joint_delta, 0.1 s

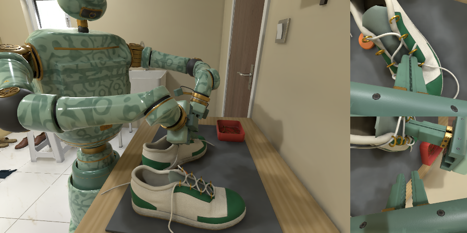R joints 87 18 -79 69 132 -67 36, 585 52 143, -4 77 -63, -34 59 74, 11. L joints 87 39 -83 93 -105 88 -118, 511 112 91, -12 -42 -90, -61 74 -27, 1. Torso joints 265. Base. Camera 871 -385 406, -59 72 -37, 77 64 0

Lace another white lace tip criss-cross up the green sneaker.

R500512499543457517471500 L500499499500500500501499 B500500500
